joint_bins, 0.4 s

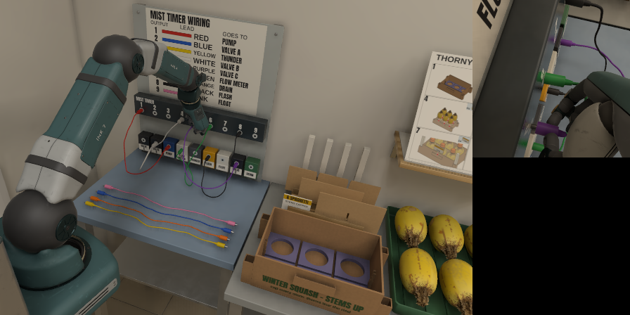R joints -11 44 75 43 115, 731 161 207, 38 63 -68, 1 -73 -68, 1, tips 13 35 106, 19 57 108, 6 46 63. Torso joints 705. Camera -190 -500 779, 76 39 -52, 50 -86 9

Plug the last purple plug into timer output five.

128 133 120 131 128 2 128 128 128 128 128 128 128 128 128 128
